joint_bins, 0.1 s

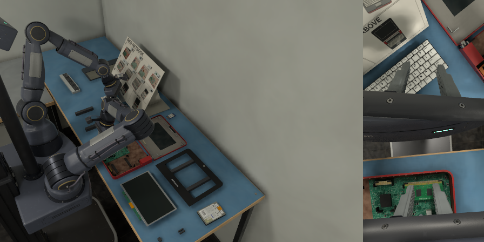R joints 2 60 51 110 -46 69 -100, 285 17 34, -35 0 -94, -1 100 0, 29. L joints 6 23 10 110 -19 34 -27, 475 169 99, 25 -23 -94, -68 -74 0, 44. Torso joints 480. Base. Camera -8 -1016 1160, 44 58 -68, 83 -56 5

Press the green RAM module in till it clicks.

128 128 128 128 128 128 128 31 128 128 128 128 128 128 128 102 128 128 128 128
